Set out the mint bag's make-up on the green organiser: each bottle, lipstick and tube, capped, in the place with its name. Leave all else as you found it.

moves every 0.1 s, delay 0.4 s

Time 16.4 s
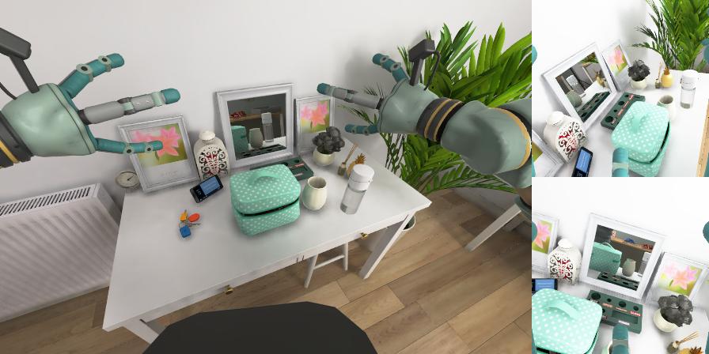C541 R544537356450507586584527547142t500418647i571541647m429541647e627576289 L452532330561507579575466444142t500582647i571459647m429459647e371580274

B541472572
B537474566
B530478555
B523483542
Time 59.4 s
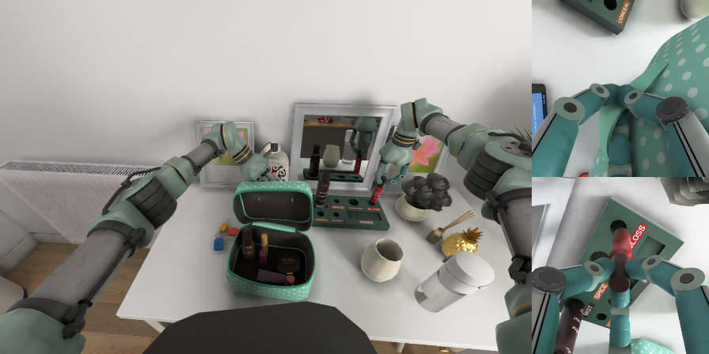C541 R603622384500600499492499400012t500486646i512507646m487507646e600556313 L508621368562576483561439449000t500505648i505496648m491493649e440576314

hold
hold
R498501497501500500500i482489488m519487487
R498503497502500500500
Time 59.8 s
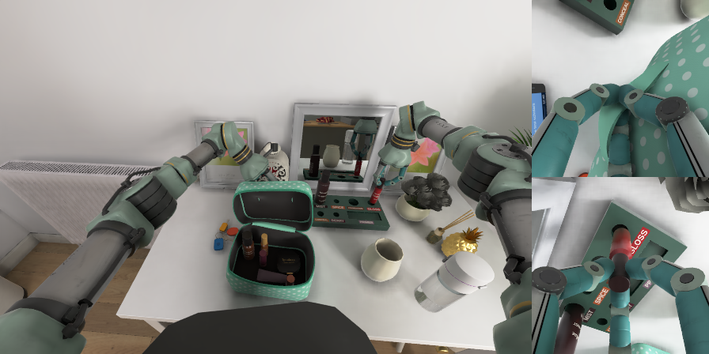C541 R603624385500600500492500400012t500486646i512507646m487507646e600557313 L508621368562576483561439449000t500505648i505496648m491493649e440576314

R498505497
R499505498502500500500
R499505497
R499505497
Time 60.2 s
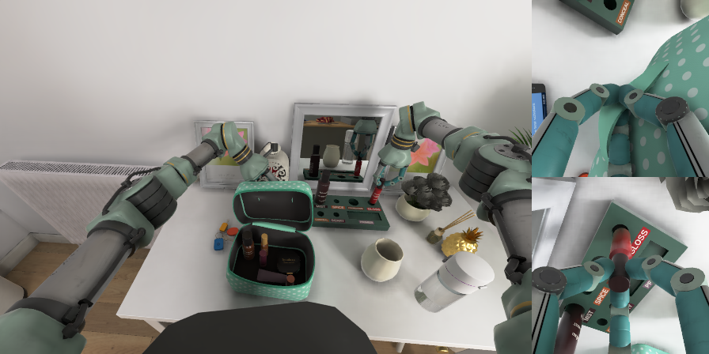C541 R603624384500600500492500400012t500486646i512507646m487507646e600557313 L508621368562576483561439449000t500505648i505496648m491493649e440576314

R499505497
R498505498
R498505498
R499505498
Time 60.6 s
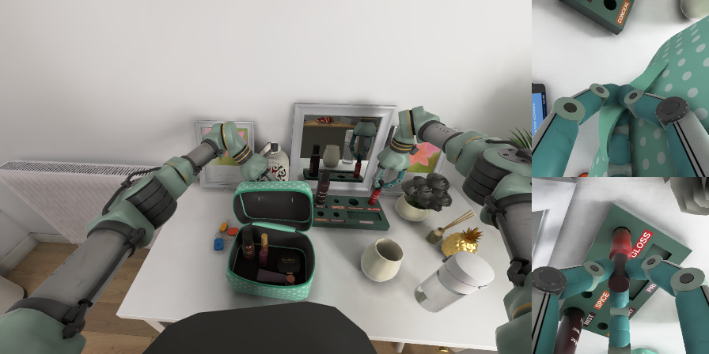C541 R603627384500600502492502400012t500486646i512507646m487506646e602558312 L508621368562576483561439449000t500505648i505496648m491493649e440576314

R499505497
R499505498
R499505498
R499504498
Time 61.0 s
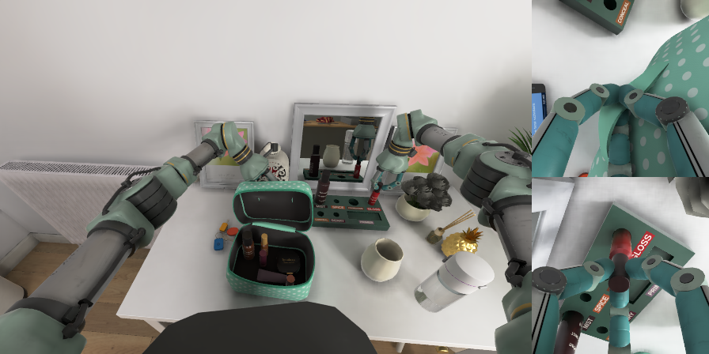C541 R603629384500600502492502400012t500486646i512507646m487506646e602560312 L508621368562576483561439449000t500505648i505496648m491493649e440576314

R498504497
R498503497t500516492i483489489m520489488
R499498498
hold
